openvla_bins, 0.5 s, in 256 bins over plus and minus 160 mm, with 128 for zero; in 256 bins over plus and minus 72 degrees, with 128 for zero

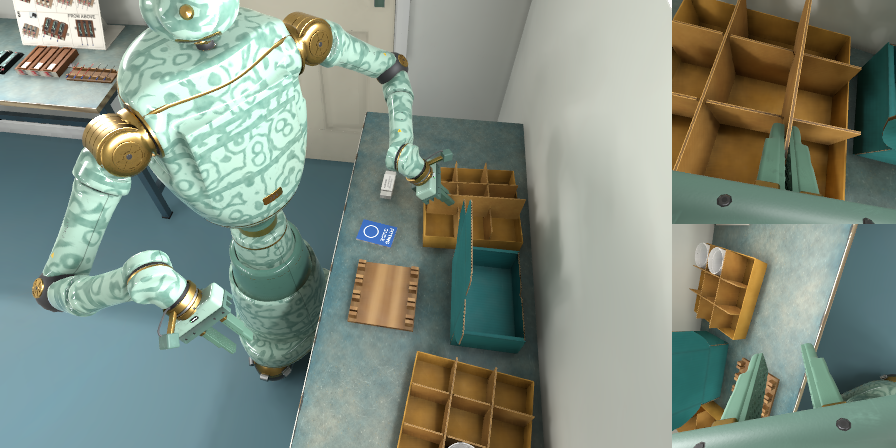R -185 221 875, 61 63 48, -78 57 25, 33. L 314 -67 1278, 70 49 52, -13 80 -58, 2. Base. Camera 1123, -6 -59 -81

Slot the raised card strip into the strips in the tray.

128 128 128 128 128 128 78 129 134 136 128 128 128 1 128 128 128
